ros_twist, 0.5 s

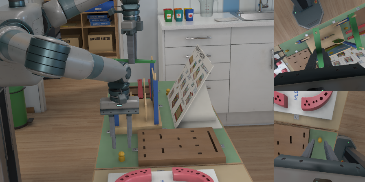R 446 -347 41, 0 1 -100, -100 0 0, 41. L 496 -9 254, 0 1 -100, 28 96 1, 23. Base. Camera 501 -1658 660, 0 95 -31, 100 -2 -4

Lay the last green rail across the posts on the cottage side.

right_twist: {linear: {x: 0.000, y: 0.000, z: 0.000}, angular: {x: 0.00, y: 0.00, z: 0.00}}
right_gripper: {position: 0.041}
left_twist: {linear: {x: 0.011, y: -0.146, z: -0.036}, angular: {x: -0.02, y: 0.00, z: 0.46}}
left_gripper: {position: 0.000}
cmd_vel: {linear: {x: 0.000, y: 0.000}, angular: {z: 0.000}}
